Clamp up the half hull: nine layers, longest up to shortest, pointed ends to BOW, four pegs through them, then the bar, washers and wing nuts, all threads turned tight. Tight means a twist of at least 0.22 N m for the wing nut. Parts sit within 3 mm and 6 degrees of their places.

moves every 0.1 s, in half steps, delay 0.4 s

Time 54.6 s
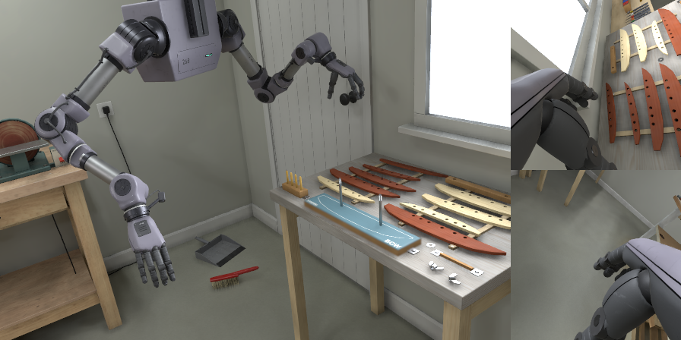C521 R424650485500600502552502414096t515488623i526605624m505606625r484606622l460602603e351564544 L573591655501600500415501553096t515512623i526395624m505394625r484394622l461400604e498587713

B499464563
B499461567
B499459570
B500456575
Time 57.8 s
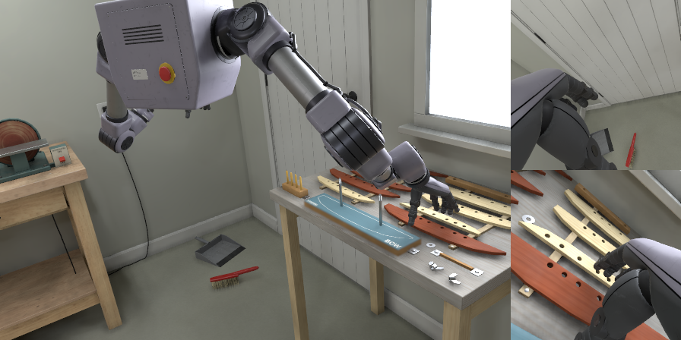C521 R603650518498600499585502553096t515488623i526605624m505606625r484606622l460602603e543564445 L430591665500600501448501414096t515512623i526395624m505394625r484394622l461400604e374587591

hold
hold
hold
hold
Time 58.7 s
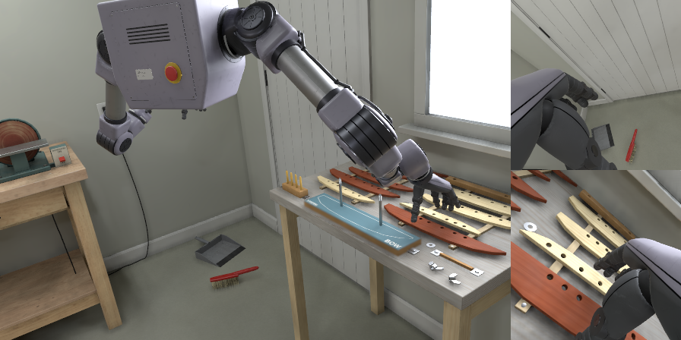C521 R605650521498600500584502554096t515488623i526605625m505606625r484605622l460601604e546564446 L428591664500600501451501413096t515512623i526395624m505394625r484394622l461400604e374587589

R500518500t500512501i500495500m500497500r500495500l501495502
R500518500t500502500i500499500m500499500r500499500l500502499
R500518500t500501500i500497500m500496500r500497500l500501500
R500518500t500514499i500493500m500496500l500499501
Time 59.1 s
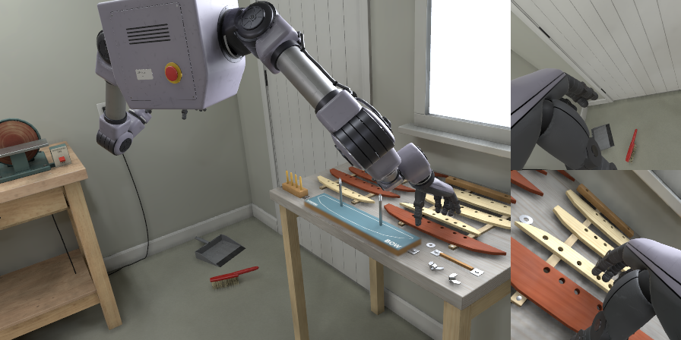C521 R605653519499600499584501554077t515501624i525593626m505594625r485594622l462594607e544566446 L428591664500600501451501413096t515512623i526395624m505394625r484394622l461400604e374587589

R500518500t500499500i500499500m500499500r500499500l501495502
R500518500t500501500i500499500m500498500r500499500l500498501
R500516500t500492500i500503500m500499500l500499501
R500510500i500501500
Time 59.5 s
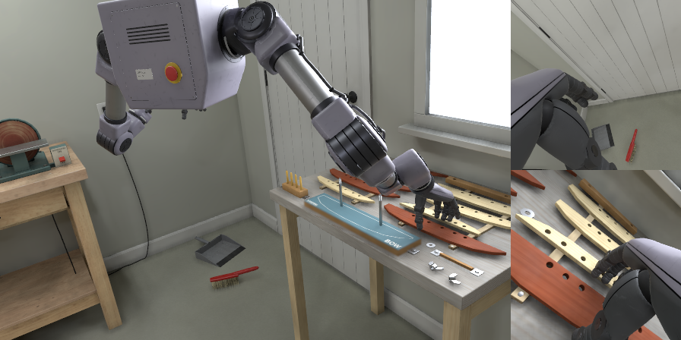C521 R605656519499600499584501554067t515507625i524588626m505591625r485591622l462594607e541570448 L428591664500600501451501413096t515512623i526395624m505394625r484394622l461400604e374587589

hold
hold
Rt500501500i500499500m500498500r500498500l501496501
Rt500504500i500496500m500495500r500495500l501493501
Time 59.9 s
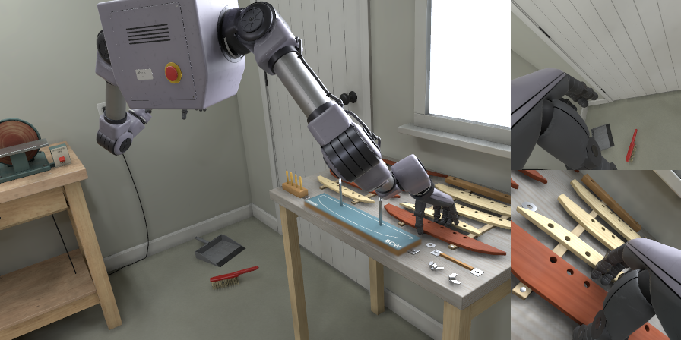C521 R605660519499600499584501554068t515506625i524589626m505589625r485590622l463590609e539573450 L428591664500600501451501413096t515512623i526395624m505394625r484394622l461400604e374587589

hold
Rt500504500i500496500m500495500r500495500l501496500
Rt500504500i500496500m500495500r500495500l501497500
Ri500496500m500495500r500495500l501497500
Rt500504500i500496500m500495500r500495500l501497500
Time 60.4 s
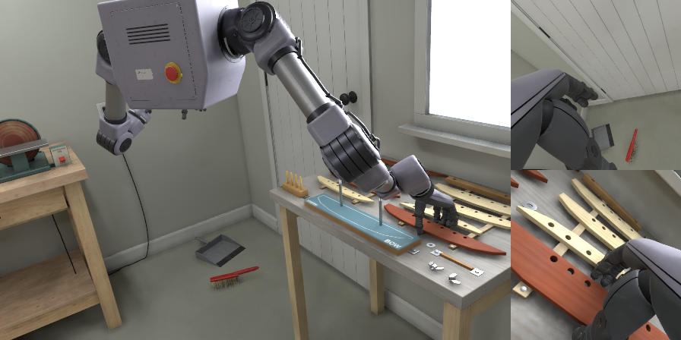C521 R605660519499600499584501554063t515508625i524586626m505585625r486586622l464583610e539573450 L428591664500600501451501413096t515512623i526395624m505394625r484394622l461400604e374587589

Rt500504500i500495500m500495500r500495500l501497500
Rt500499500i500495500m500499500r500495500l501497500
Rt500500499i500500499r500495500l501497500
Rt501518498i499493499m500496499r500498500l501497500
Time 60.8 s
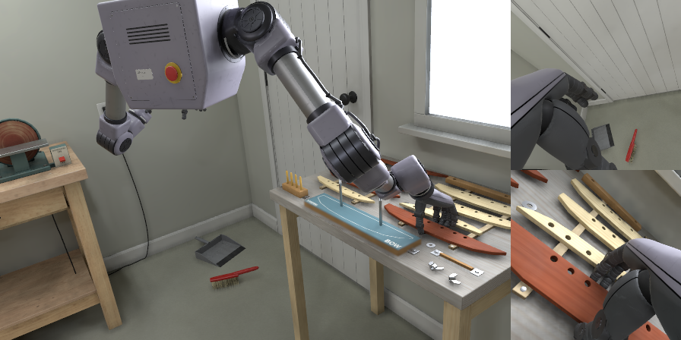C521 R605660519499600499584501554055t515511625i524581626m505580625r486580622l465579610e539573450 L428591664500600501451501413096t515512623i526395624m505394625r484394622l461400604e374587589

Rt502538492i499485498m500491498r500497499
R500496500t504548485i498476495m500487496r501493498
R500472500t503545485i498475494m500486496
R494444502t504546484i498472493m500483496l501497500
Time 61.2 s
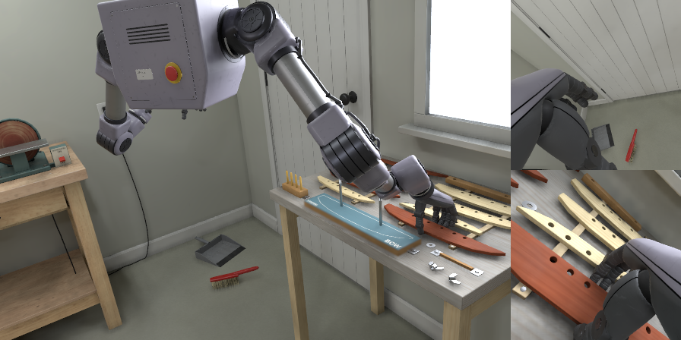C521 R605660519499600499584501554053t515511624i523579625m505578625r487576622l466576610e539573450 L428591664500600501451501413096t515512623i526395624m505394625r484394622l461400604e374587589

R473424514
R447418527
R430416538i498473493
R427420537502500499500
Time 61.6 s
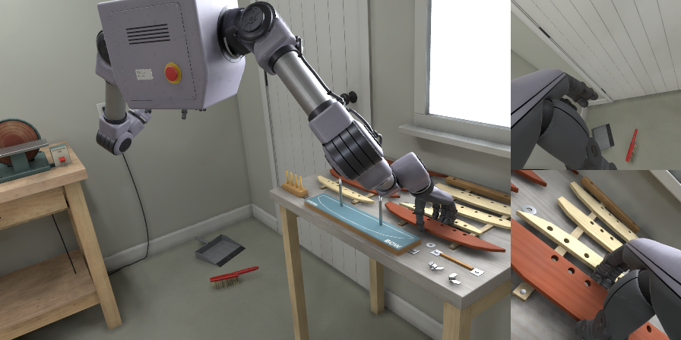C521 R605654519499600499584501554049t515514624i523579625m505578625r486577622l466574610e543568447 L428591664500600501451501413096t515512623i526395624m505394625r484394622l461400604e374587589

R426422538
R424426540
R427448540
R429476539
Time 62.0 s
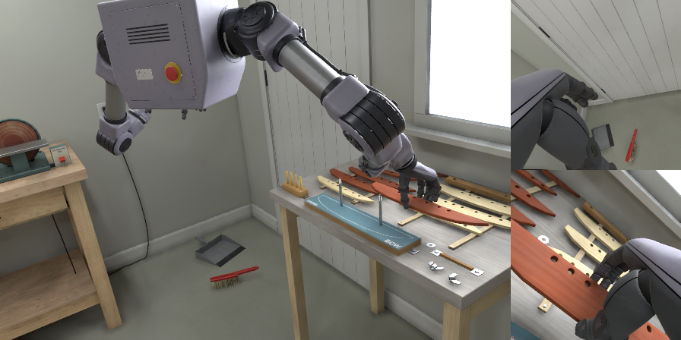C521 R592637526500600500585500553049t515514625i523578625m505578625r487577621l467572610e549555441 L428591664500600501451501413096t515512623i526395624m505394625r484394622l461400604e374587589

R424492540
R420496543
R420498543
R429506539
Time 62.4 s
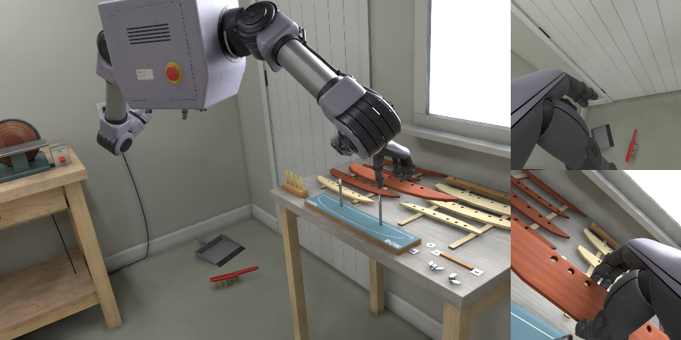C521 R577626533500600500585500553049t515514625i523578625m505578625r487577621l467572610e537565441 L429591664500600501451501413096t515512623i526395624m505394625r484394622l461400604e374587589

R445514531
R468514518
hold
hold
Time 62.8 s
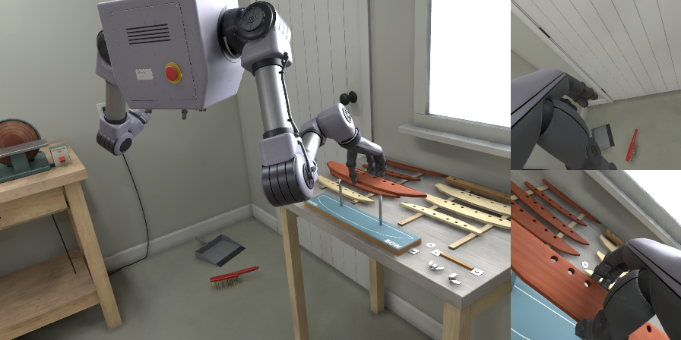C521 R561626542500600500585500553049t515514625i523578625m505578625r487577621l467572610e499589459 L428591664500600501451501413096t515512623i526395624m505394625r484394622l461400604e374588589

hold
R501510502502498506500
R501520502502496509500
R504520499501496507500
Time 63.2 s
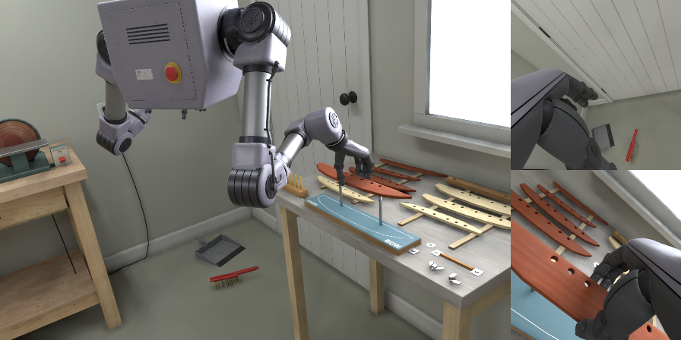C521 R557627544500600500585500553049t515514625i523578625m505578625r487577621l467572610e489591466 L428591664500600501451501413096t515512623i526395624m505394625r484394622l461400604e374587589

R502514499
R500512500
R498510501
R500506500
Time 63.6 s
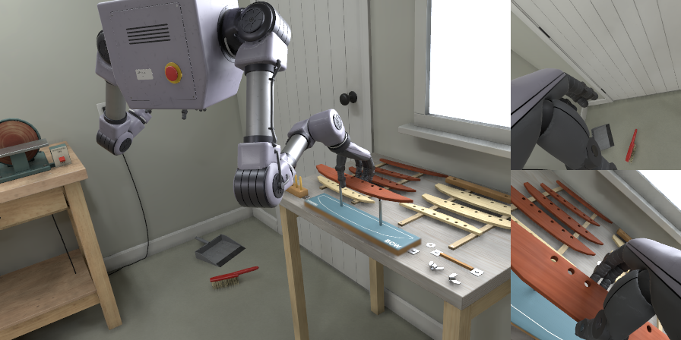C521 R557630544496600500583503555049t515514625i523578625m505578625r487577621l467572610e493591463 L429591664500600501451501413096t515512623i526395624m505394625r484394622l461400604e374587589

R500504500
hold
hold
R498498501
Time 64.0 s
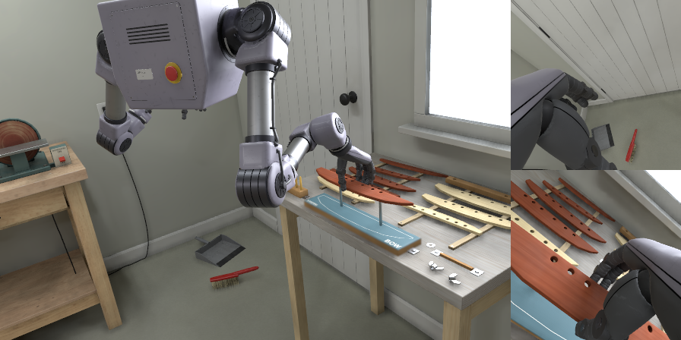C521 R557632544496600501583503555049t515514625i523578625m505578625r487577621l467572610e493591463 L428591664500600501451501413096t515512623i526395624m505394625r484394622l461400604e374587589

R498494501
R500494503t505547483r500493500
hold
hold
hold
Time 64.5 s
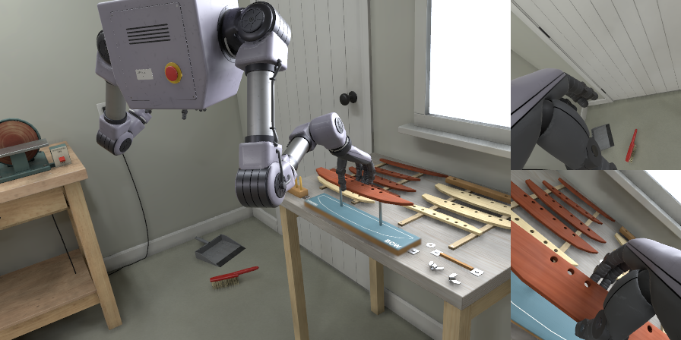C521 R557632544496600500583503555049t515514625i523578625m505578625r487577621l467572610e493591463 L428591664500600501451501413096t515512623i526395624m505394625r484394622l461400604e374587589

R500496500500502500500r501492498
R500494500
R500496500498500497500
R500498500496500495500
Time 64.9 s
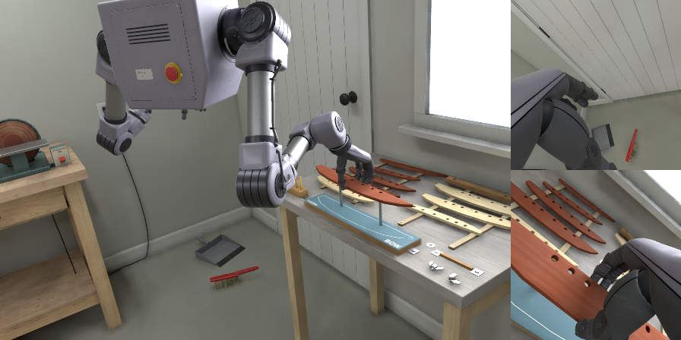C521 R557631544496600500583503555049t515514625i523578625m505578626r487577622l467572610e493591464 L428591664500600501451501413096t515512623i526395624m505394625r484394622l461400604e374587589

hold
R500500500
hold
hold
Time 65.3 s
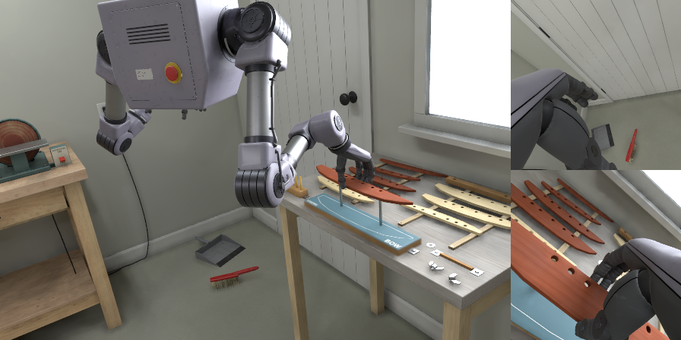C521 R557630544497600499584503554049t515514625i523578625m505578626r487577622l467572610e491591465 L428591664500600501451501413096t515512623i526395624m505394625r484394622l461400604e374587589

R500504500
R500508500500498500500
R500512500
R500510500
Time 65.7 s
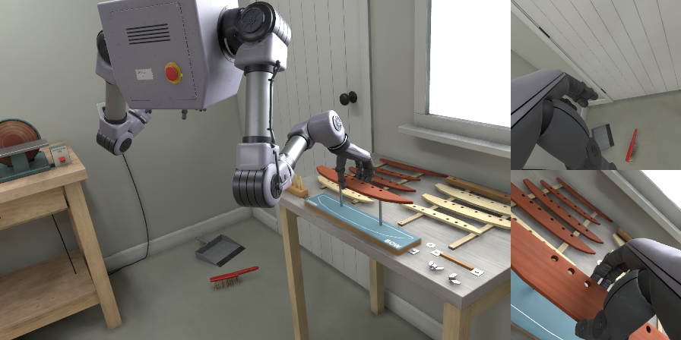C521 R557631544498600499584503554049t515514625i523578625m505578626r487577622l467572610e491591465 L428591664500600501451501413096t515512623i526395624m505394625r484394622l461400604e374587589

R498506501
hold
hold
hold
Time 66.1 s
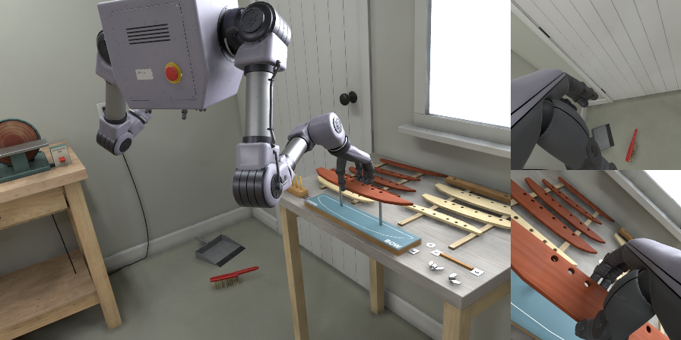C521 R557632545498600499583502555049t515514625i523578625m505578626r487577622l467572610e491591465 L428591664500600501451501413096t515512623i526395624m505394625r484394622l461400604e374587589

R504506502498500507500
R505512503494500512500
R508514504493500511500
R504516502
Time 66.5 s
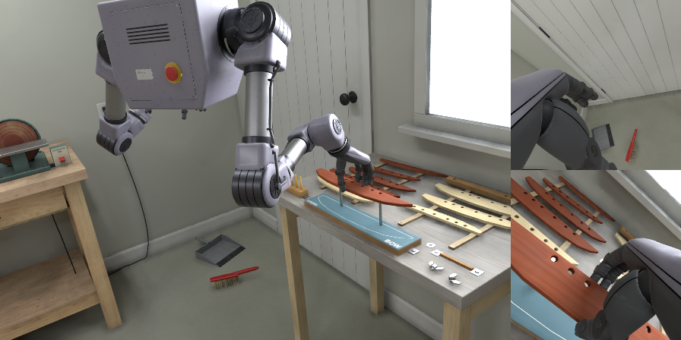C521 R557633545498600499583503555049t515514625i523578625m505578626r487577622l467572610e491591465 L428591664500600501451501413096t515512623i526395624m505394625r484394622l461400604e374587589

R501518502502500499500
R500522500503500495500
R496536498505500491500
R496552498505500491500
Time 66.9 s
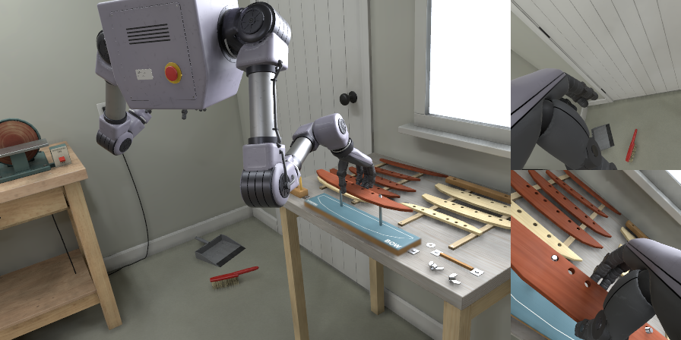C521 R557636545491599495583510555049t515513625i523578625m505577626r487576622l467572610e496593466 L428591664500600501451501413096t515512623i526395624m505394625r484394622l461400604e374587589

R496566498503500495500
R499570498
R500558500
R500540500
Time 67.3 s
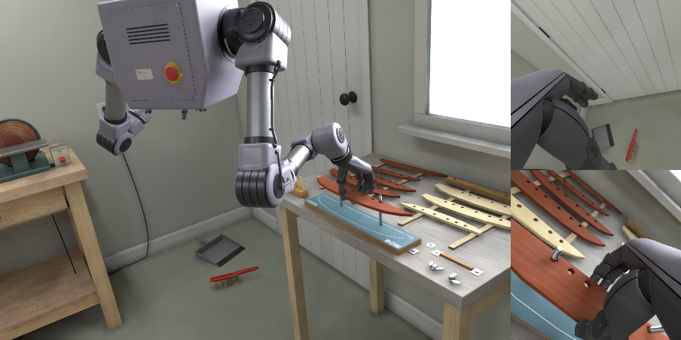C521 R557643545496600498583504555049t515513624i523578625m505577626r487576621l467572610e491592466 L428591664500600501451501413096t515512623i526395624m505394625r484394622l461400604e374587589

R500520500
hold
R499506498500500500500
hold
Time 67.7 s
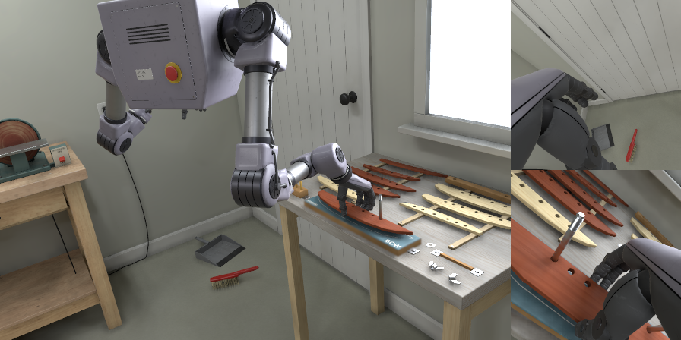C521 R557655545497600499583503555049t515513624i523578625m505577626r487576622l467572610e490592467 L428591664500600501451501413096t515512623i526395624m505394625r484394622l461400604e374587589

hold
R500500500500500500500
hold
hold
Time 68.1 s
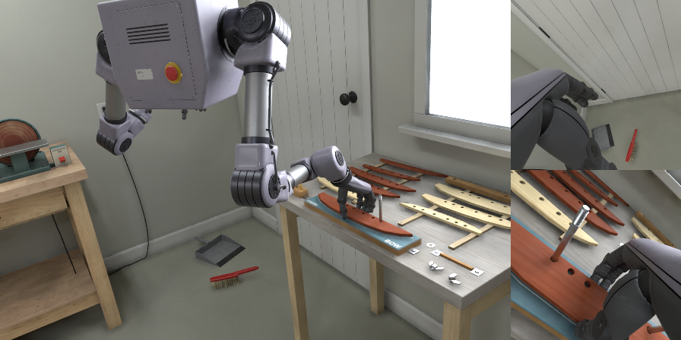C521 R557656545498600500583502555049t515513624i523577625m505577625r487576621l467572610e490592467 L428591664500600501451501413096t515512623i526395624m505394625r484394622l461400604e374587589

Rt506548483i498475494m500486496r500494500
R500500500500500500500
hold
Rr500493499
hold
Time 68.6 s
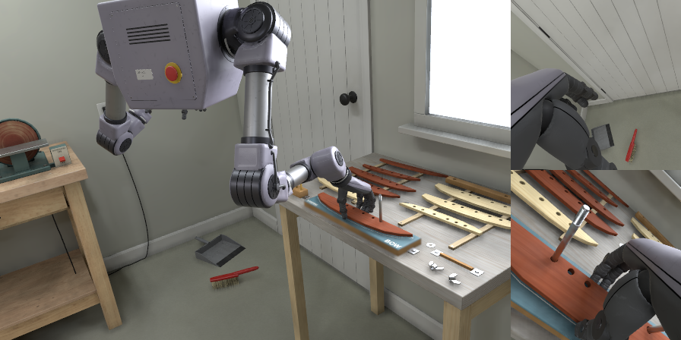C521 R557655545498600500583502555049t515513624i523577625m505577625r487576621l467572610e490592467 L428591664500600501451501413096t515512623i526395624m505394625r484394622l461400604e374587589

Rt504546485i498475494
Rt502523496i499488498m500493499r500497499
Rt500499500i500500501m500500501r500501500
Ri500501500m500501500l500501500
Ri500501500r500501500
Rt500501500m500502500r500501500l500502500
Rt501500500i500502500m500502500r500502500l499502500
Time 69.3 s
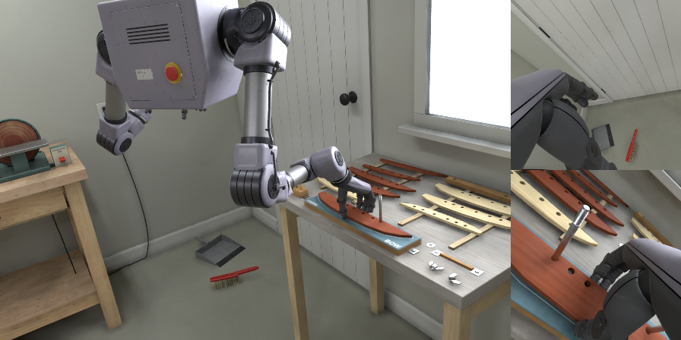C521 R557655545498600500583501556051t516512625i523578626m505577626r487577622l467572610e490592467 L428591664500600501451501413096t515512623i526395624m505394625r484394622l461400604e374587589

Rt500497500i501506500m500506500r500505500l499506500
Rt500494500i501510500m500511500r499508500l498511500
Ri501509500m500514500r499508500
Rt499498500i500505500m500512500l499506500
Ri500500499m500509500
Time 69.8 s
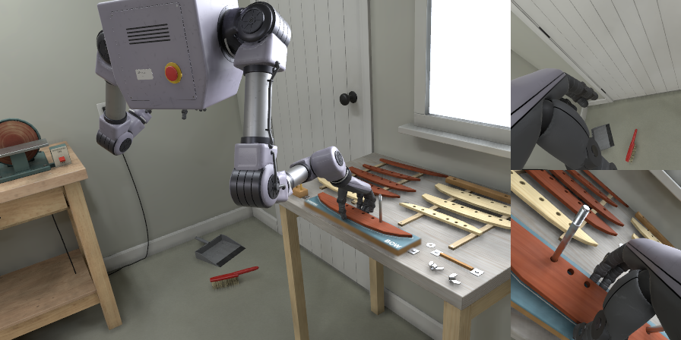C521 R557655545498600500583501555055t516510625i524580626m505579625r486578622l466574610e490592467 L428591664500600501451501413096t515512623i526395624m505394625r484394622l461400604e374587589

Ri500498500m500499500l499503500
Rt500501500i500498500m500494500
Rm500493500
Ri500499500
